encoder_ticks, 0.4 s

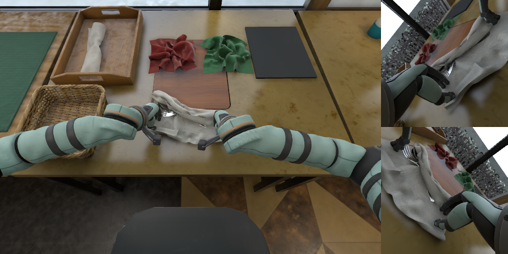R joints 45 39 -60 124 48 -111 112, 428 -87 13, 2 0 -100, 100 4 2, 21, tips 12 24 105, 18 57 105, 4 57 105. L joints 45 48 -57 122 45 -87 88, 454 113 13, 3 -1 -100, -96 27 -3, 20, tips 14 -23 104, 18 -56 105, 3 -56 105. Torso joints 193. Base. Head 0 52. Camera 162 0 543, 46 0 -89, 0 -100 0
2564,2494,1362,3459,2590,785,3320,21,12,24,105,18,57,105,4,57,105,2558,2598,1400,3438,2563,1055,3044,20,14,-23,104,18,-56,105,3,-56,105,193,0,0,2048,2048,2634

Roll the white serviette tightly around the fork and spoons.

2554,2495,1358,3470,2584,776,3327,81,14,-21,99,18,83,105,4,83,106,2546,2604,1399,3453,2554,1051,3051,81,15,21,98,18,-82,106,3,-87,105,193,0,0,2048,2048,2634
